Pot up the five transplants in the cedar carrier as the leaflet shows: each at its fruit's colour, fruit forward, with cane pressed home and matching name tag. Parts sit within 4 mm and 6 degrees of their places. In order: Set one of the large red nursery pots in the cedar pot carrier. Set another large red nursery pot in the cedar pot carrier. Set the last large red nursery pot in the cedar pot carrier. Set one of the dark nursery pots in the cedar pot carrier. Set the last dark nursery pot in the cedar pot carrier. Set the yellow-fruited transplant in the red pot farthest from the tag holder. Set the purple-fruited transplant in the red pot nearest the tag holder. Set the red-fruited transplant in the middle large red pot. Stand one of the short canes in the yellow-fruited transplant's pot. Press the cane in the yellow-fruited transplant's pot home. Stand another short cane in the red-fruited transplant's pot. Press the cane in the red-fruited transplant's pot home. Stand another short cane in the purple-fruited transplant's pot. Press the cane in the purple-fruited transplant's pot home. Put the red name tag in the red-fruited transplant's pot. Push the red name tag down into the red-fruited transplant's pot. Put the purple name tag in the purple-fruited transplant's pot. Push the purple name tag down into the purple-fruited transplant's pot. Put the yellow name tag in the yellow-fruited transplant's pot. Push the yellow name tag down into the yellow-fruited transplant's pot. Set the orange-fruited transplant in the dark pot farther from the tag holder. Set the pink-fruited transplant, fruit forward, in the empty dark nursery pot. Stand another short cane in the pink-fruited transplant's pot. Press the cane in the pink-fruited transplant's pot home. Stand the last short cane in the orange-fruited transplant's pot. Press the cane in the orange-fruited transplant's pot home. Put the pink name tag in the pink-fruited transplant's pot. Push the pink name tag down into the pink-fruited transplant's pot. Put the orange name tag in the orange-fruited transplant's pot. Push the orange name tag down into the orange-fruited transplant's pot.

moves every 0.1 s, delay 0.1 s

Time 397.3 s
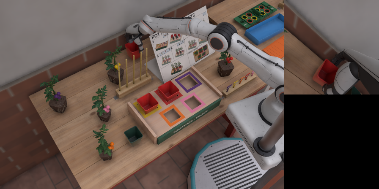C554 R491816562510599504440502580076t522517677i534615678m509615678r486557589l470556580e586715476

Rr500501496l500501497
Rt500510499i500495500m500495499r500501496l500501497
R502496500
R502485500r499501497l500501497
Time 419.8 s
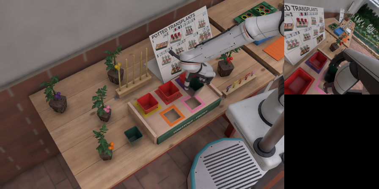C554 R566792470490599495578511562062t522523676i533607678m509607678r485561579l469559572e621652431

R502511492498503500500
hold
Rt499509499i500496499m499494498
hold
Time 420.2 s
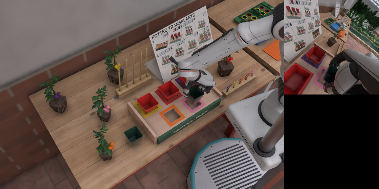C554 R567798465490599494582512556062t522523676i533607678m509607678r485561579l469559572e617654431

hold
hold
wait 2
R501508501
R502518501500500499500
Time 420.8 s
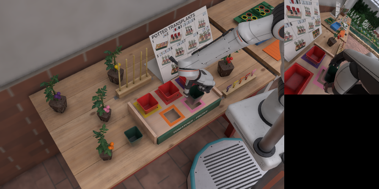C554 R567798465490599493582512556062t521523676i534607678m508607677r485561579l469559572e617654431

R501524501
R501524500
R501522500
R501520500
